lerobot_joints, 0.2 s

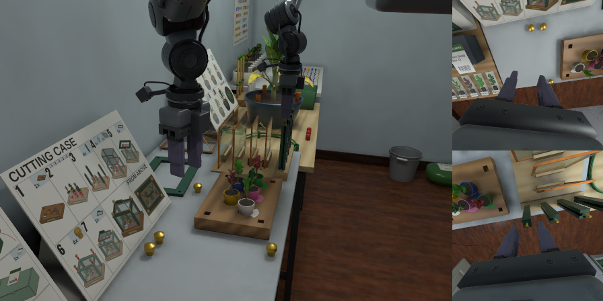R joints 78 53 -121 129 -61 -30 -19, 261 -238 219, 0 0 -100, -1 -100 0, 40. L joints 92 50 -123 109 -59 -9 -55, 411 287 248, 0 0 -100, -35 -94 0, 42. Torso joints 656. Base. Camera 182 961 571, 20 -90 -38, -97 -23 3
{"right_j1.pos": 77.9, "right_j2.pos": 52.7, "right_j3.pos": -121.1, "right_j4.pos": 129.4, "right_j5.pos": -60.7, "right_j6.pos": -30.5, "right_j7.pos": -18.8, "right_grip.pos": 42, "left_j1.pos": 91.6, "left_j2.pos": 50.3, "left_j3.pos": -123.2, "left_j4.pos": 108.7, "left_j5.pos": -59.1, "left_j6.pos": -8.6, "left_j7.pos": -54.9, "left_grip.pos": 45, "t1.pos": 655.8, "forward.pos": 0.0, "left.pos": 0.0, "turn_left.pos": 0.0}

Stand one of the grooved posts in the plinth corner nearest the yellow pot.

{"right_j1.pos": 77.3, "right_j2.pos": 52.4, "right_j3.pos": -121.2, "right_j4.pos": 128.8, "right_j5.pos": -60.2, "right_j6.pos": -30.8, "right_j7.pos": -18.6, "right_grip.pos": 42, "left_j1.pos": 91.6, "left_j2.pos": 50.3, "left_j3.pos": -123.2, "left_j4.pos": 108.8, "left_j5.pos": -59.1, "left_j6.pos": -8.7, "left_j7.pos": -54.8, "left_grip.pos": 45, "t1.pos": 655.8, "forward.pos": -0.2, "left.pos": -0.1, "turn_left.pos": 0.0}
